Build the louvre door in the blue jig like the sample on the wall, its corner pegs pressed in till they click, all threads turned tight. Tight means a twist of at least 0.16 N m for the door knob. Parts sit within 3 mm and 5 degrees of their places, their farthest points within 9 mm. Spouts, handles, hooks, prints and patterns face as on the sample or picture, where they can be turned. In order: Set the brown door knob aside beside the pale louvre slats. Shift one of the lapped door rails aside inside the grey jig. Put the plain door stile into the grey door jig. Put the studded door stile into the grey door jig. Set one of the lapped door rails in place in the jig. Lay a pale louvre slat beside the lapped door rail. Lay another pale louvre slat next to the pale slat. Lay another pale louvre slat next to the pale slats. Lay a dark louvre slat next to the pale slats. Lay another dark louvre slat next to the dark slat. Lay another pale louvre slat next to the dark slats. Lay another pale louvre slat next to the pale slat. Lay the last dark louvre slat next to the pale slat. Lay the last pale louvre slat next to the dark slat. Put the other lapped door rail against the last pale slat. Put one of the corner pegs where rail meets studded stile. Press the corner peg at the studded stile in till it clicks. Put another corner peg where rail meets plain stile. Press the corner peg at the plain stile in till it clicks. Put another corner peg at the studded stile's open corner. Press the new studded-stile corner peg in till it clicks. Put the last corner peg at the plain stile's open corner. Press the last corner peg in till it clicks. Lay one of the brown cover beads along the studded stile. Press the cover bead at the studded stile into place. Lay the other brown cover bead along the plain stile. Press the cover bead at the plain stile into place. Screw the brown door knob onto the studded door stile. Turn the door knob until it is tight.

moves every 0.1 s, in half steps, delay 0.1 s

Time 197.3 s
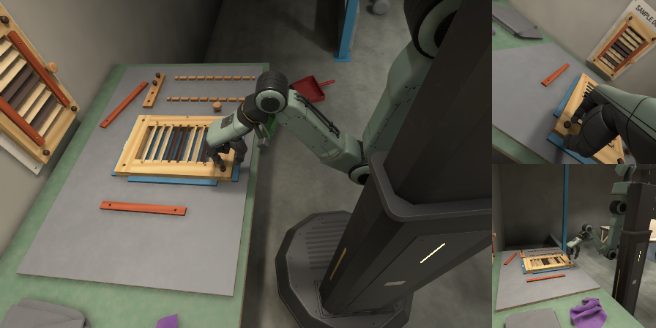C554 R472663374500600500401500511014t519533648i520580651m508552589r487549579e564664366

hold
B500500501
B501500505
B502500513
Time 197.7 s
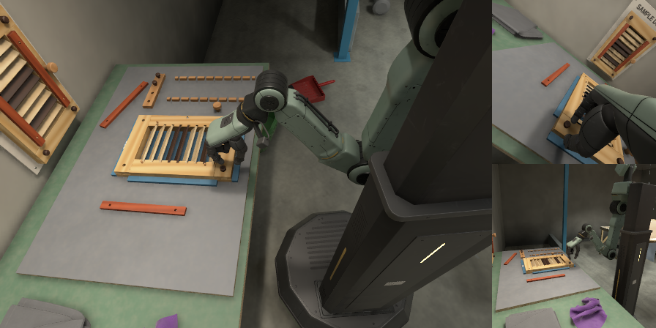C554 R472663373500600500401500511014t519533648i520579650m508552590r487549579e564664366

R500500500 B503500522
B504500531
R500500497 B506500539
B507500546
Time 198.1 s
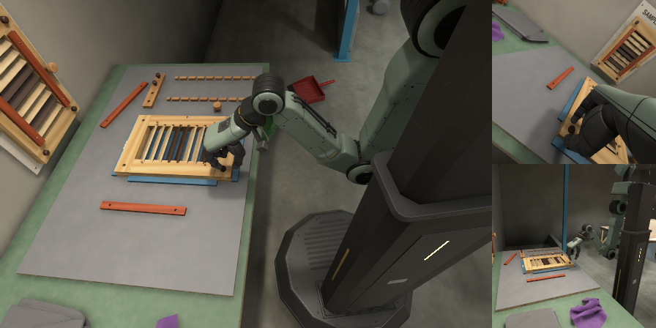C554 R470663367500600500400500503014t519533648i520579650m508552590r487549579e562664367

B507500551
B508500556
B509501560
B509501564
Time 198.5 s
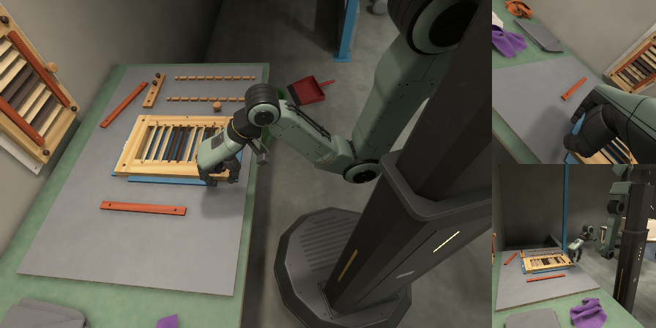C554 R467663353500600500401500487014t519533648i520579650m508552590r487549579e558664368

R500500500500498500500 B509501565
B509501564
B510501563
B509501560
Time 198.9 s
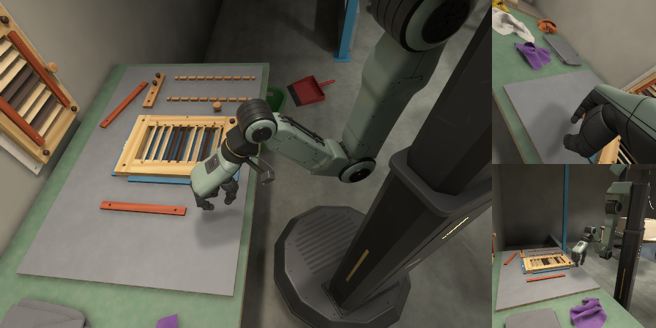C554 R467663336500600500406500467014t519533648i520579650m508552590r487549579e553664369

B508500556
B507500551
B507500547
B506500540
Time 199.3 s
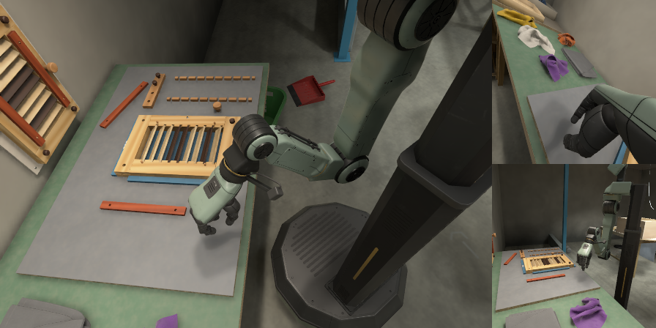C554 R469663322500600500412500452014t519533648i520579650m508552590r487549579e549664368

R499500501 B504500531
B503500522
R500500500 B502500514
R500500503500502500500
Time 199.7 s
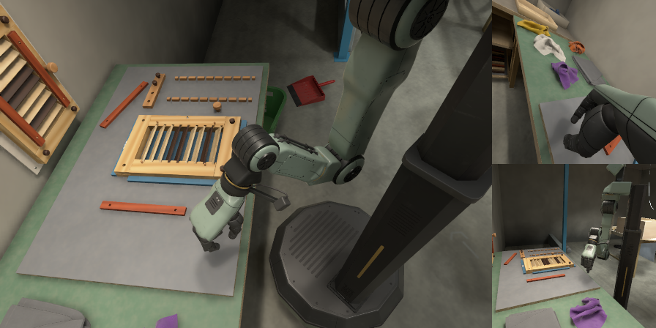C554 R472663315500600500417500444014t519533648i520579650m508552590r487549579e547664368

hold
R500500500
hold
hold
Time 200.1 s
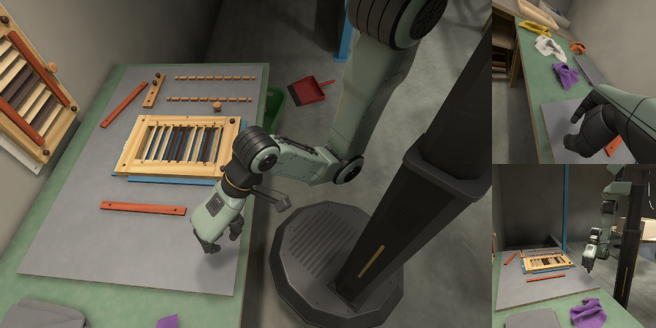C554 R472663314500600500417500445014t519533648i520579650m508552590r487549579e547664368

R498498504
R492488521500502500500
R481480541500504500500
R469484571500508500500
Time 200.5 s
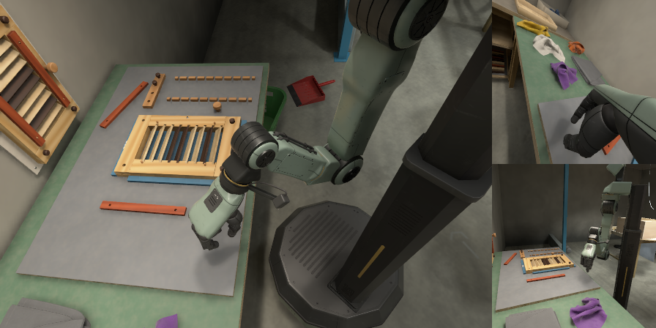C554 R469660319500600500416500446014t519533648i520579650m508552590r487549579e545664368

R458492594500512500500
R455496605501512501500
R455500605501512501500
R453500607501512501500
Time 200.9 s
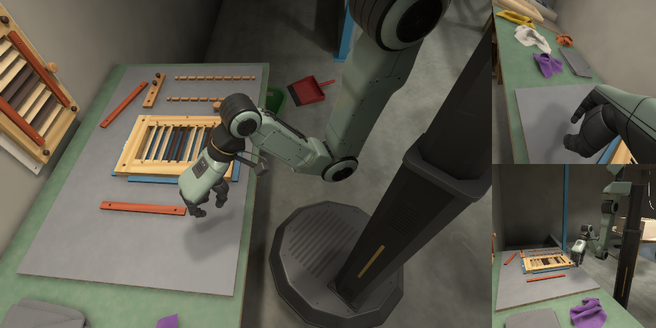C554 R460659341500600499412499453014t519533648i520579650m508552590r487549579e543664370

R450500606501512501500
R450500609501512501500
R450500609501514501500
R450500609501514501500
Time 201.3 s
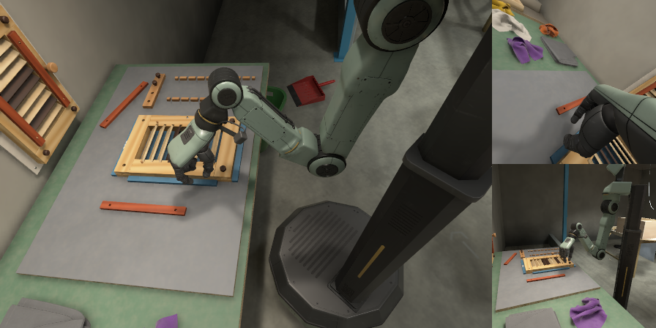C554 R449659365499600499408499462014t519533648i520579650m508552590r487549579e536663375

R450500609503512503500
R452500608503512503500
R452500608501514501500
R450500609501514501500
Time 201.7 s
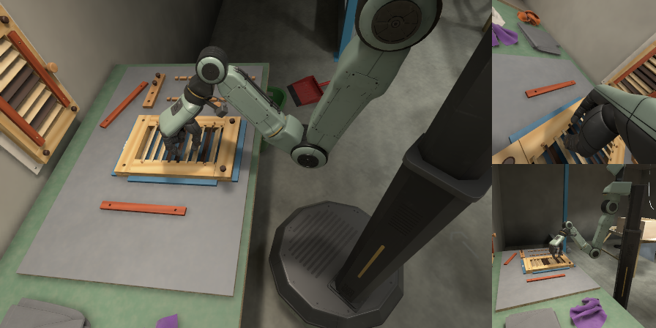C554 R438659389498600499404497471014t519533648i520579650m508552590r487549579e527660382

R450500609501512501500
R450500609501512501500
R450500609503514503500
R452500608503514503500
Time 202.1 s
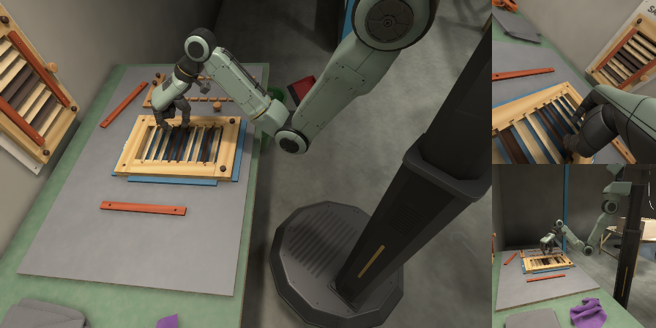C554 R428659413497600499402497480014t519533648i520579650m508552590r487549579e517656392

R450500606501512501500
R449500608501512501500
R449500608501514501500
R452500608503514503500
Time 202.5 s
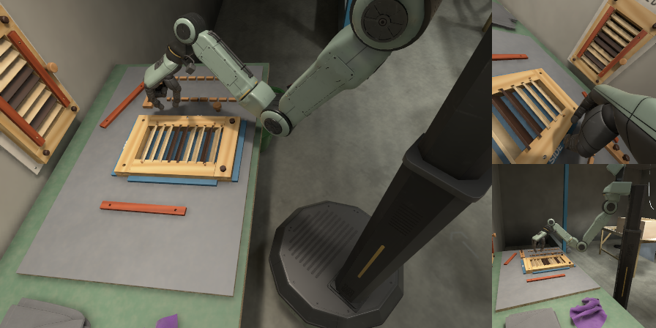C554 R417659437497600499401497489014t519533648i520579650m508552590r487549579e508648404

R450500606503512503500
R450500606503512503500
R449498608503512503500
R452500602503512503500
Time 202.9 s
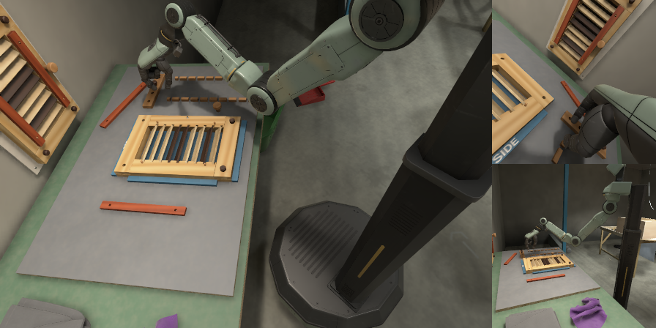C554 R406659461496600499400496498014t519533648i520579650m508552590r487549579e500637417

R454500595503512503500
R459504586501512501500
R463508573503510503500
R467514565503508503500
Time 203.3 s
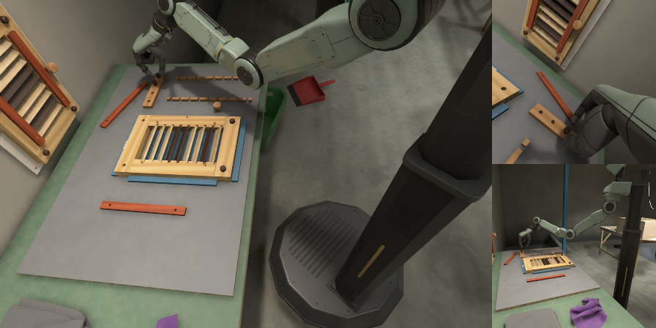C554 R398660481495600499400495506014t519533648i520579650m508552590r487549579e493623428

R472524552501506501500
R480534534501504501500
R488532516
hold
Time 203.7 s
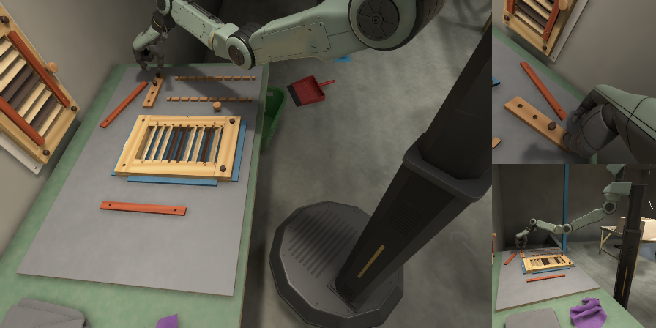C554 R394666490495600499401495509014t519533648i520579650m508552590r487549580e490614433

hold
hold
R499502499
hold
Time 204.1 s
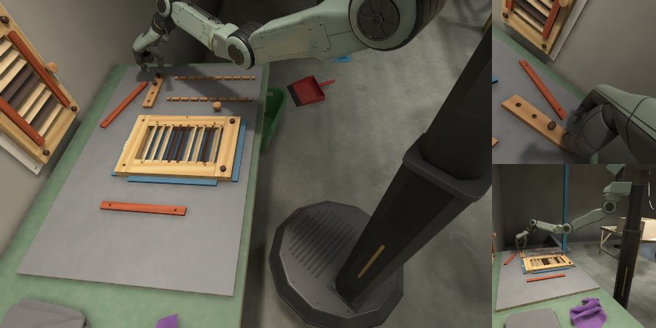C554 R394667490494600500401494509014t519533648i520579650m508552590r487549580e490615433

R500502500500502500500
R505512506
R511522512501504501500
R509528510
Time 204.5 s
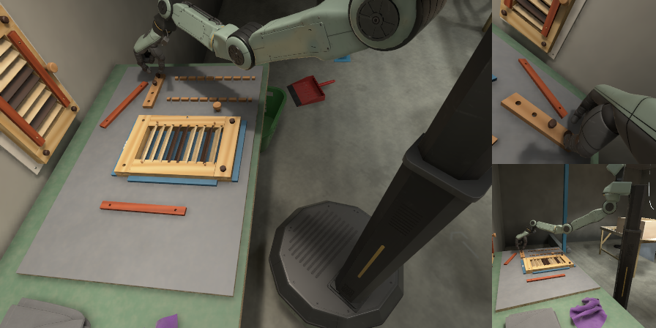C554 R395669491494600501401494511014t519533648i520579650m508552590r487549579e491616433

R504528504
R499516501
hold
R500500500
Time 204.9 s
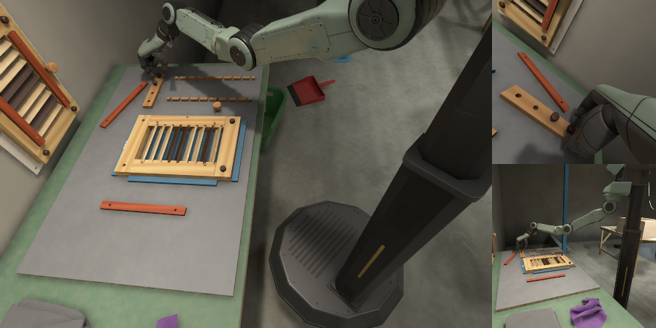C554 R395673491494600501401494512014t519533648i520579650m508552590r487549579e491616433

hold
Rt500501500i500497500
Rt500504500i501494500
Ri501494500
Ri501494500
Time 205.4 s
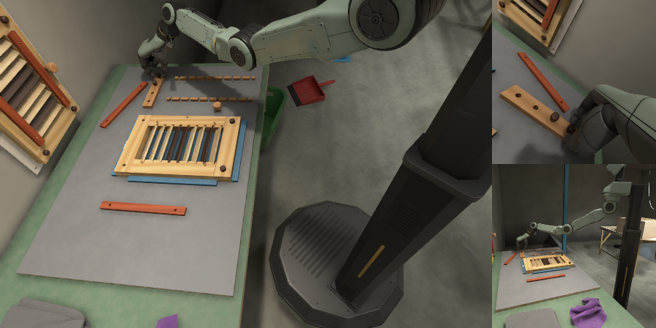C554 R395673492494600501401494512008t519536648i521575650m508552589r487549580e491616433

Rt500503500i500494500
Rt500503500i500494500
Rt501500500i500497499
Rt501504499i501494498m500500499r500500499
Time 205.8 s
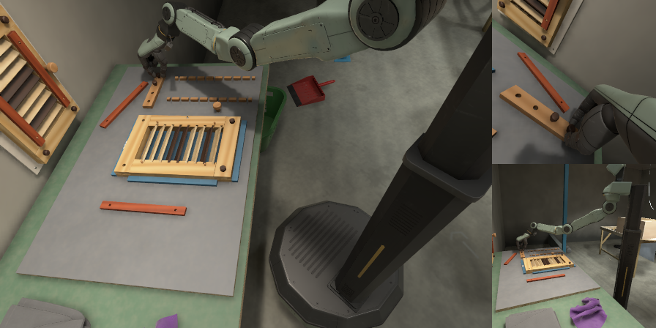C554 R395673492493600501401493512006t519537649i521571651m508552589r487549579e491616433

Rt501509497i502490496m500500496r500500496
Rt501512497i502489496
R501494499t501512497i502488496m500500496r500500496
R501470499m500500496r500500497
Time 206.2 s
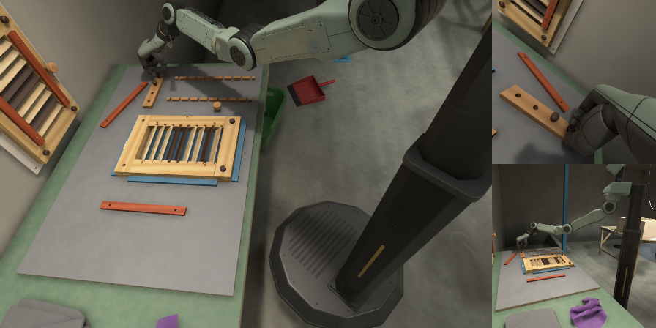C554 R395673491494600501401493512004t520538648i522570650m508553586r487549575e491616433

R500446494m500500496r500500497
R500434476m500500496r500500497
R498436453m500500496r500501497
R498452429
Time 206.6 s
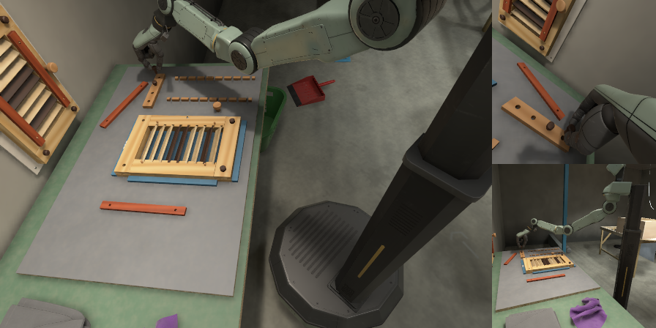C554 R395660487493600501401493512004t520538648i522570650m508553580r487549572e492620430

R495472405m500500497r500501497
R496488391m500501497
R496492382r499501498
R497496379
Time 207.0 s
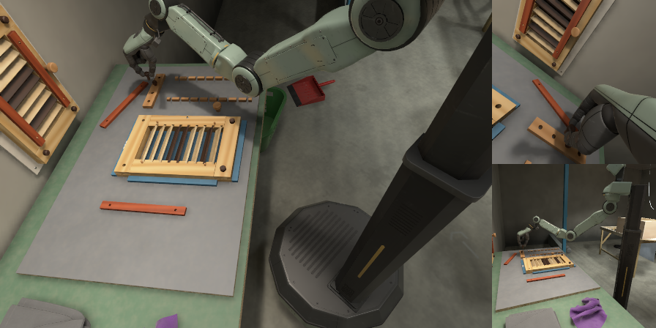C554 R394655464493600501401493512005t520538648i522570650m508554577r487550569e493632417

R495498378
R495502381
R496512385
R498524408m500500499r500501499
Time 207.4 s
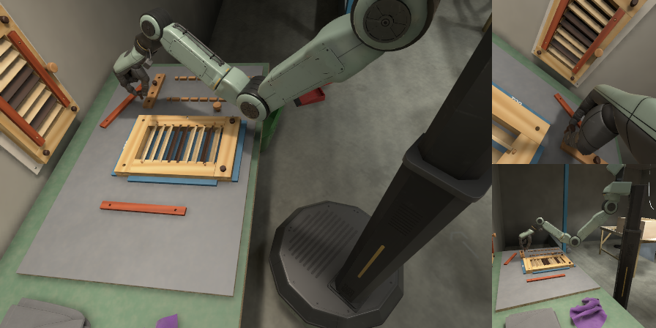C554 R394656438493600501401493512005t520538648i522570650m508554577r486551568e496640403

R499534442
R499532472499498499500
R499518493
hold
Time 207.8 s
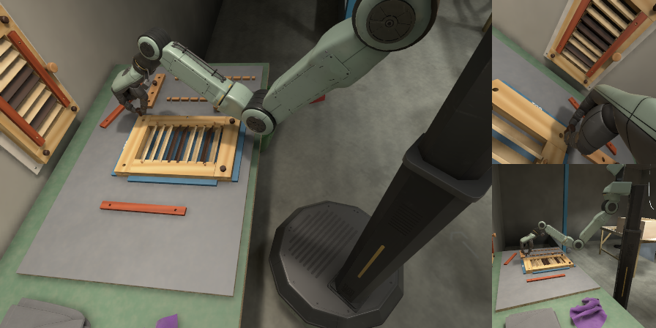C554 R393662430494600501401494511005t520538648i522570650m508554576r486552567e498644398

hold
hold
hold
R497508500499500496500
R496518501497500494500
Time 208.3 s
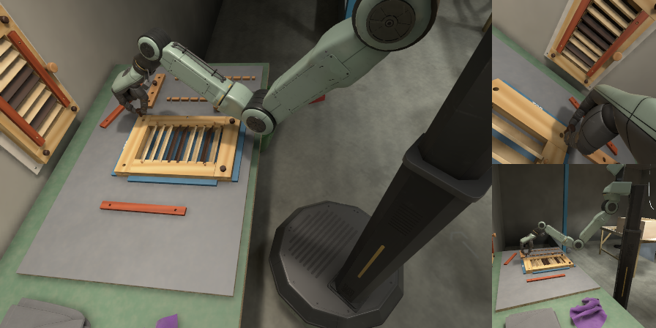C554 R393662430494600501401494511005t520538648i522570650m508554576r486552567e497643399

R496520501
R499516501
R500512500
R500510500
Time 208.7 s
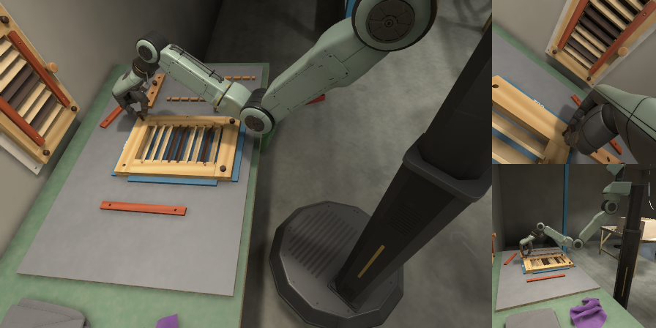C554 R393666430497600500401497511005t520538648i522570650m508554576r486552567e497643399

R500508500
R500506500
R500504500
hold
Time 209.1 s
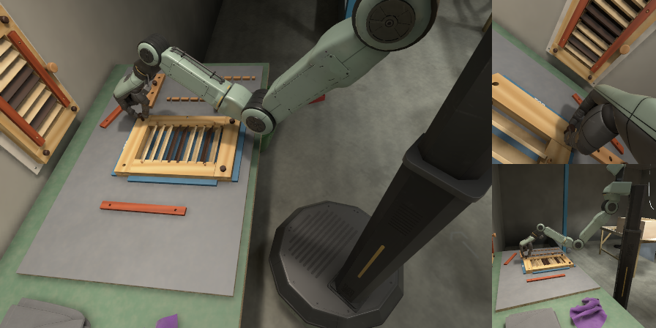C554 R393667430497600500401497511005t520538648i522570650m508554576r486552567e497643399

hold
Rt500509498i501492498
Rt500503499i500497499
Rt500499500i500500499
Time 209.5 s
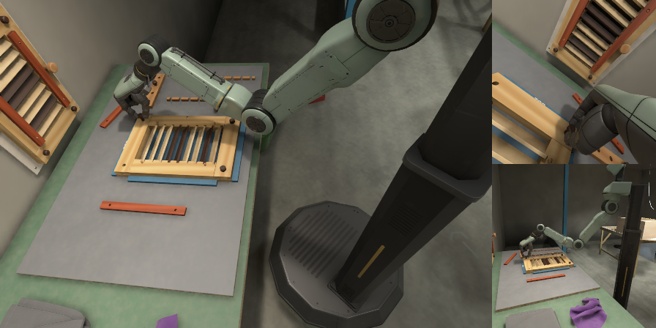C554 R393668430497600500401497511005t519538648i521570650m508554576r486552567e497644399

Ri500501500
Rt500499500i500501500
Ri500501500
Rt500497500i500502500
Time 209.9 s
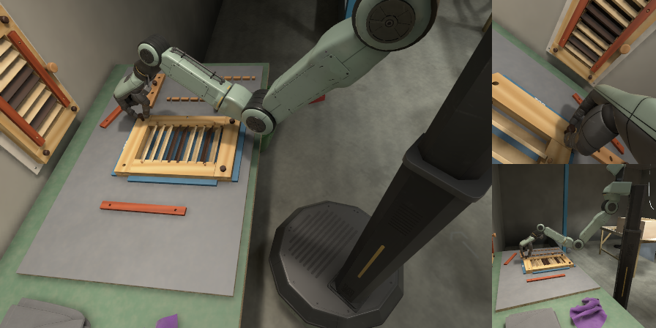C554 R393667430497600500401497511008t519536649i521572650m508554576r486552567e497643399

Rt500494500i499507500m500499503r500499503
Rt500495500m500500505r500497507
Rt500498500i499505500m500497507r501497508
R503496500t500501500m500499508r501498508
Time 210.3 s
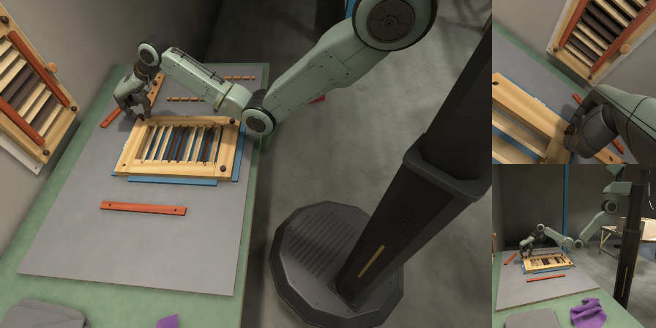C554 R393667430497600500401497511016t519531649i521579650m508553581r486549574e497643399

R506480500499500499500t500502500m500501505
R510468499500500497500m500501505r500500504
R523476496502500496500
R534492493500500494500m500500503
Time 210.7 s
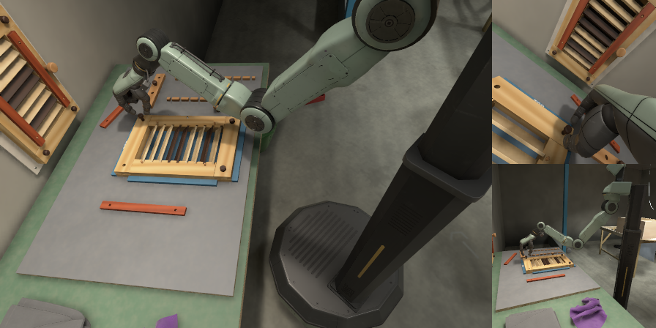C554 R395663430498600500401498511014t519533649i520579650m508552587r487548579e497643399

R526500496m500500502
hold
hold
hold
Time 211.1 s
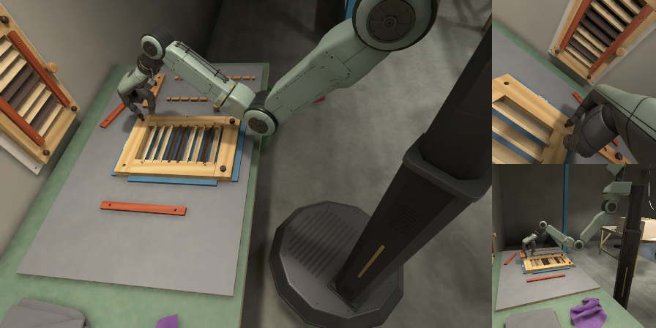C554 R399663429500600500401500511014t519533649i520579650m508552589r487548580e499644398

hold
R500502500501500499500
R501506499
R501510499
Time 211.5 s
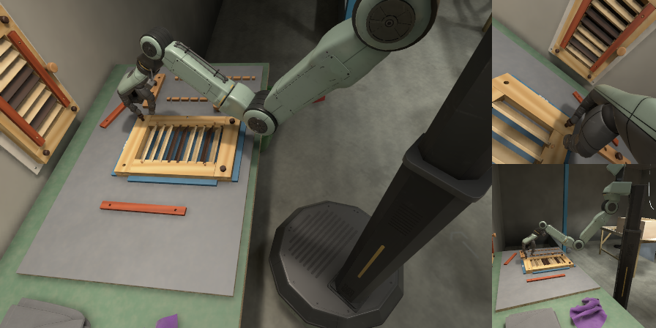C554 R399663429500600501401500511014t519533649i520579650m508552589r487548580e499644398

R504516499
R506524500
R506530500
R503530500
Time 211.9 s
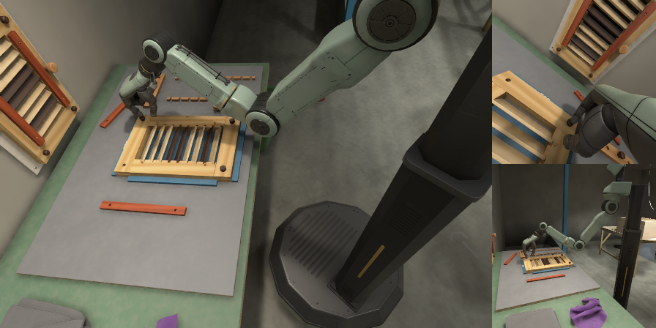C554 R399666429499600501401499511013t519533649i521578650m508552589r487548580e500646398

R504538502i499502500
R506546500
R508550500i499503501
R511554498i499504502
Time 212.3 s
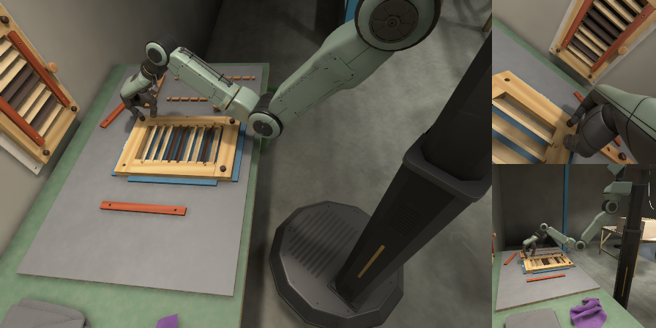C554 R399666429496600501401496511013t519533649i521577648m508552589r487548580e502647397

R511560498i499504502
Ri499504502
R510560499i499505502
Ri499504503
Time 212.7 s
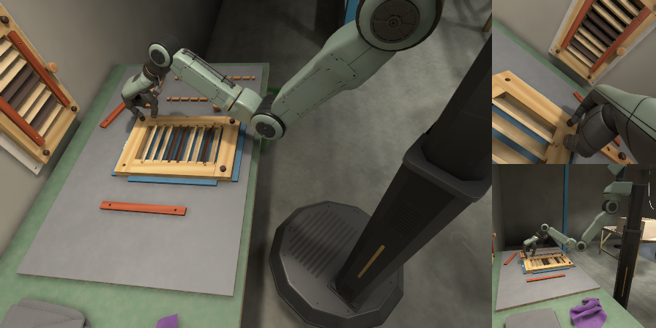C554 R399667429494600501401494511014t519533649i520579649m508552589r487548580e503648397

hold
R506546497i499504502
R501526501
R492502510i499504501
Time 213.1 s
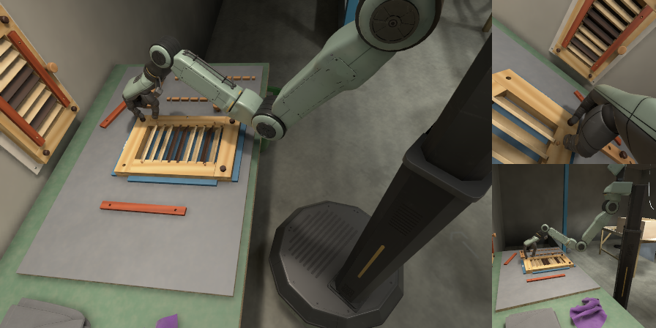C554 R400667429496600501401496511014t519533649i520579651m508552589r487548580e503647397

R488476535
R490452563500500497500
R492454593i500499499
R492476614500500503500i500497499
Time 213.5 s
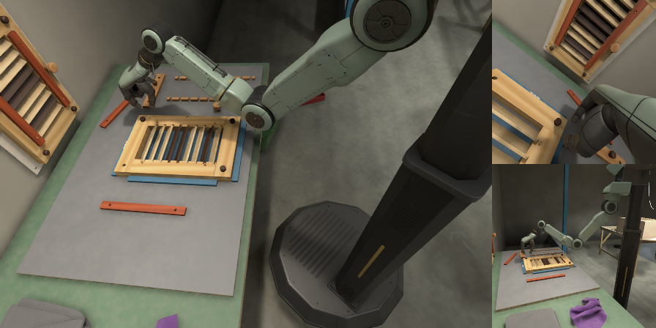C554 R397660442499600501401499511015t519533649i520582651m508552589r487548580e496640405

R489494623501502504500
R488504624501502504500
R489510617501500504500
R493516609503500506500
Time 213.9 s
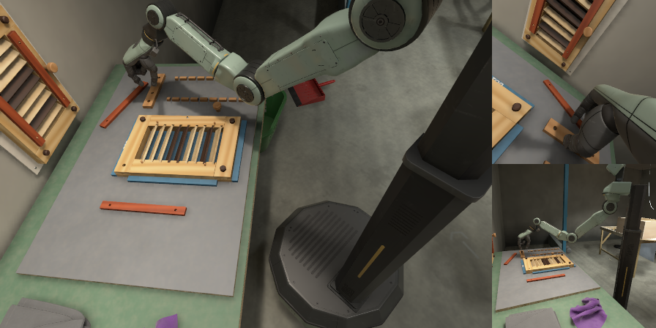C554 R395660468497600500401497511014t519533649i520579651m508552589r487548580e493629420

R496530579
R496540547
R498530518
hold
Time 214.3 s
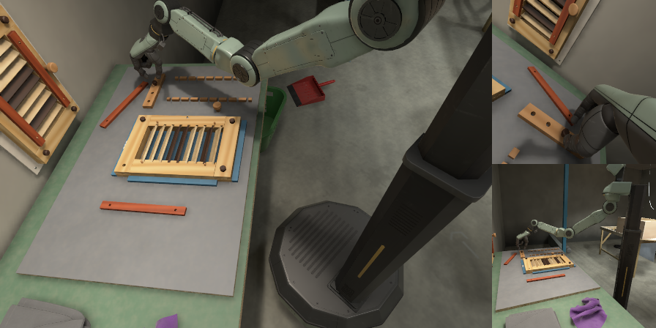C554 R394667480495600501401495511014t519533649i520579651m508552589r487548580e492623426

hold
hold
hold
hold
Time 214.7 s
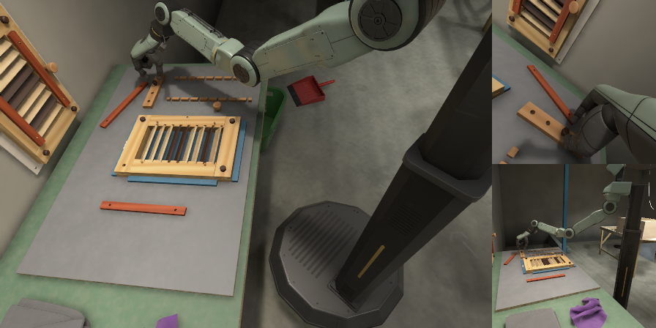C554 R394667480495600501401495512014t519533649i520579651m508552589r487548580e492624426

R499500499499500501500
R497500500
hold
hold
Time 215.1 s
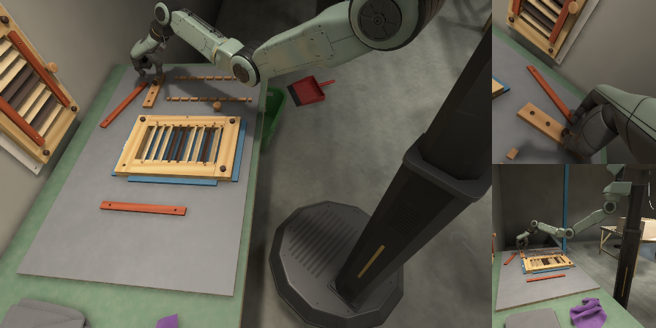C554 R394667480494600501401494512014t519533649i520579651m508552589r487548580e492624426

hold
R501524499
R501544499
R500536500
hold
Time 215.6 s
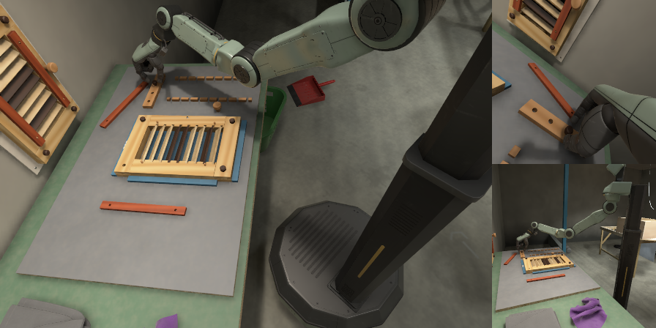C554 R394673480494600500401494512014t519533649i520579651m508552589r487548580e492625425

hold
R501498499
Rt500501500i500496499
Rt500504500i501493500
